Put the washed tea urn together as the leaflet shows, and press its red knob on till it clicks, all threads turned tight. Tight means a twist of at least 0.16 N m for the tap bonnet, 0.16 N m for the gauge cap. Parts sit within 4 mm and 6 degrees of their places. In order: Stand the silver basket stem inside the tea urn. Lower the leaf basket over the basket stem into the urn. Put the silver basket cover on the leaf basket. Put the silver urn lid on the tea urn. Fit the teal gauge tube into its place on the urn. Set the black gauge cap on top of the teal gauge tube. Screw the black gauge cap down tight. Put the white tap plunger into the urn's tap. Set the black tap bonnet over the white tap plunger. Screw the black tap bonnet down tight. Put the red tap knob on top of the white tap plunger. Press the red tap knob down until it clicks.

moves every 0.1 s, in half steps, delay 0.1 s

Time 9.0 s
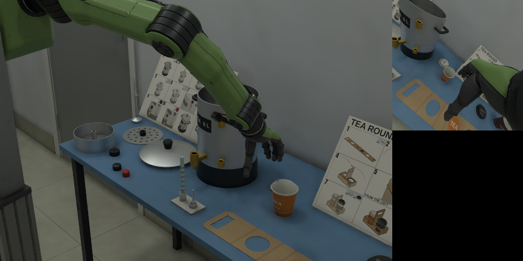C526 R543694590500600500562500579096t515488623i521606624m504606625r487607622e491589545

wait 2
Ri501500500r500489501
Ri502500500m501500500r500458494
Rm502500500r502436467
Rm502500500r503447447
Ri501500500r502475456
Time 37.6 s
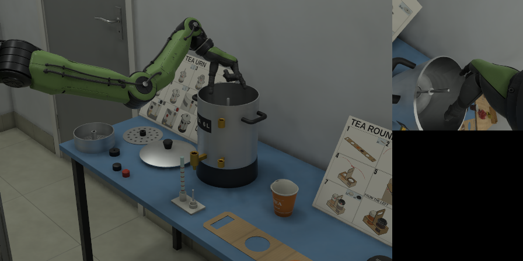C526 R527680689515588456594500533071t515488623i515606623m506543575r490540566e460663644

hold
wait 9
R482490510497492499500t500506502i500494502
R464482523496484499500t500516502i500483502
R441476537496478499500t500516501i500483501
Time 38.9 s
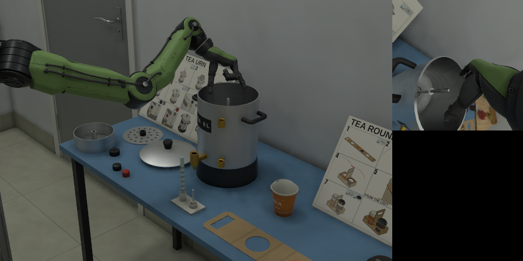C526 R524678691518588455592500539063t515493624i515599625m506544574r490540566e459664644

R423474548495470498500i500488500
R412484552494466496500t500508499i500490499
R410496550495464498500t500513500i500487500
R409508549497464497500t500509500i500492500
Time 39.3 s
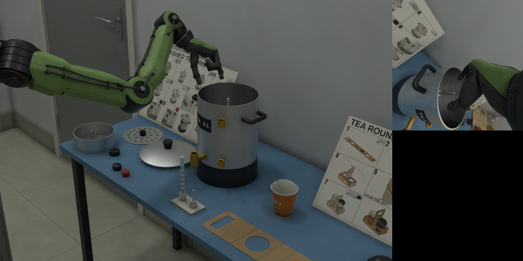C526 R506674702532585458580500560039t515509624i515582625m506544574r490540566e455670647

R406518547497464499500t500507500m500500499r500500499
R406528545497464499500t500501500i500498500m500499500r500499500
R405532544498464501500t500502500i500496500r500500501
R406536541499464503500t501503500m500500501r500500501
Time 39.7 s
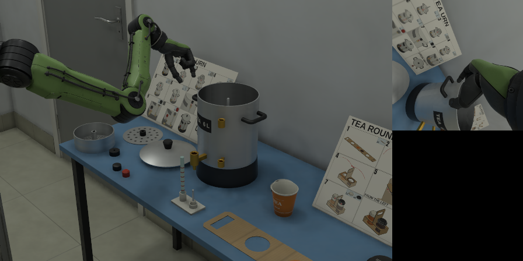C526 R489679711542584466563499578030t515515624i515577625m506543574r490540566e448680649

R406538539499464503500t501504500i500498500
R405540537499464504500t500504500i500496500m500501500r500500499
R406540535498464505500t500502500i500499500
R406542535498464505500t500503500i500496500
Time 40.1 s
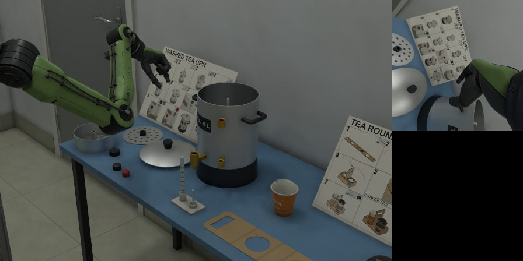C526 R466688720549585479536502593024t515519624i515573625m506544574r490540566e437690650

R406544535499464504500t500501500i500502500
R407544532499464504500t500499500
R407546530499464504500t500499500
R407546530502464506500
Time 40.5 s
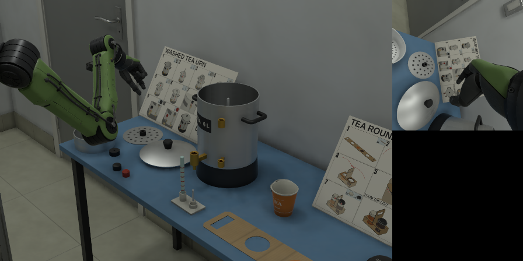C526 R446698728550586493509503600025t515519624i515574625m506544574r490540566e423700651

R407548530502464506500
R407550530501466504500
R408552528501466504500
R410554527501468504500
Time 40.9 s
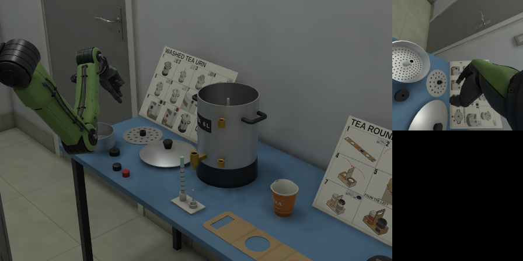C526 R429708734548588505485503599025t515519624i515575625m506544574r490540566e407707650

R414558526503470503500
R421566523503474503500
R433568519501478502500
R454560514501486502500
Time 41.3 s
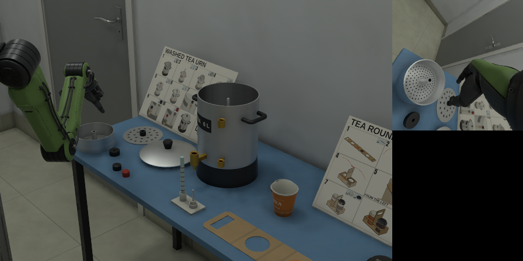C526 R411721740544588516465501594025t515519624i515575625m506544574r490540566e392711646

R473546507503492501500
R488524502
R496508499
hold
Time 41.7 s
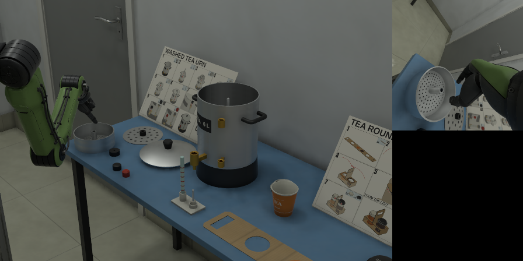C526 R406729741543588519460500592025t515519624i515575625m506544574r490540566e389712644

hold
R498516501
R498532501
R497540499
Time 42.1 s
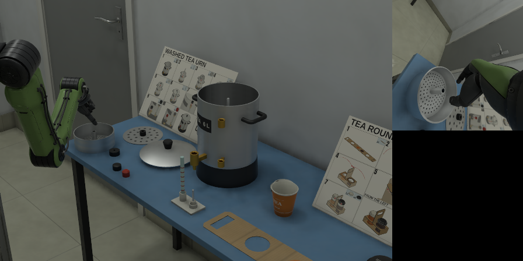C526 R406734741543588519460500592025t515519624i515575625m506544574r490540566e389713643

R498538501
R500534500
R499526498
R499522498
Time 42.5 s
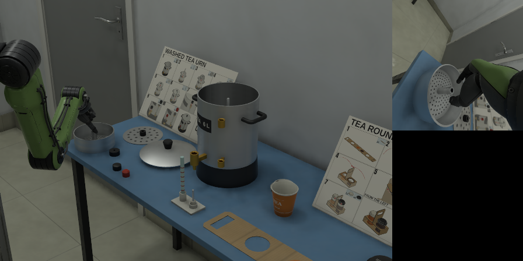C526 R406740741543588519460500592025t515519624i515575625m506544574r490540566e389713641

R500520500
R500512500
hold
hold
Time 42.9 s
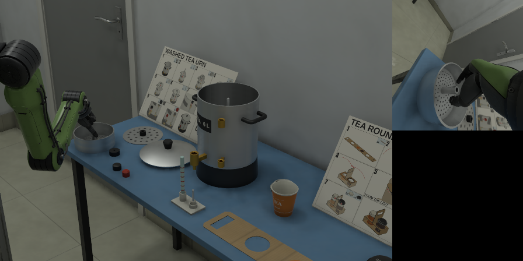C526 R406743741543588519460500592025t515519624i515575625m506544574r490540566e389713640

Rt500505500i500496500
hold
Rt500505500i500496500
Rt500504500i500496500
Rt500504500i500496500
Rt500504500i500496500
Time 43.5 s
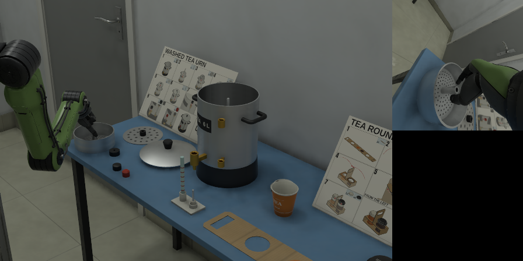C526 R406743741543588519460500592017t515525624i516570625m506544574r490540566e389713640

Rt500504500i500495500
Rt500504500
Rt500504500i500495500
Rt500504500i500495500
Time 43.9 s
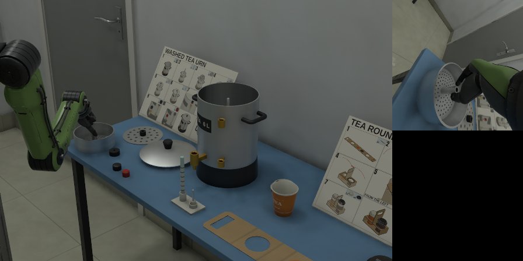C526 R406743741543588519460500592010t515530624i516565625m506544574r490540566e389713640

Rt500499500i500495500
Ri500495500
Rt500504499i500497499
Rt500510497i501492497m500500498r500500499
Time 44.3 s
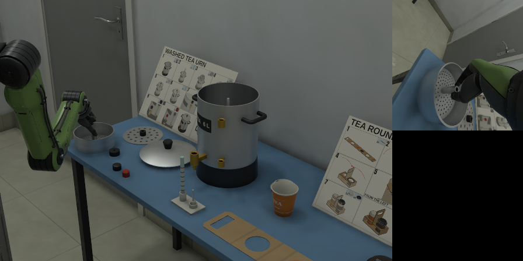C526 R406743741543588519460500592008t515529625i516560626m506544574r490540566e389713640

Rt501516495i502488495m500500497r500500497
Ri502487495
Rt501514496m500500497r500500497
Rm500500497r500500497
